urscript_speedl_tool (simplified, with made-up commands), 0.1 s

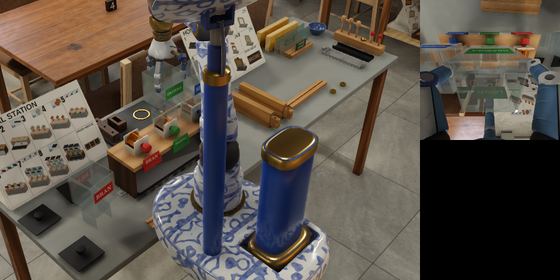R -140 970 1559, 0 100 -1, -96 0 -29, 107, tips 0 -64 147, 55 31 147, -50 28 147. Base. Camera 1342, 1 62 79, 100 -1 0

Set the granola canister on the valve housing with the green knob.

speedl(in_tool([0.011, -0.006, 0.021, 0.00, 0.00, 0.00]), a=5)
rq_move(90)
set_thumb([0.000, 0.000, 0.000])
set_index([0.000, 0.000, 0.000])
set_middle([0.000, 0.000, 0.000])
set_base([0.000, 0.000, 0.00])
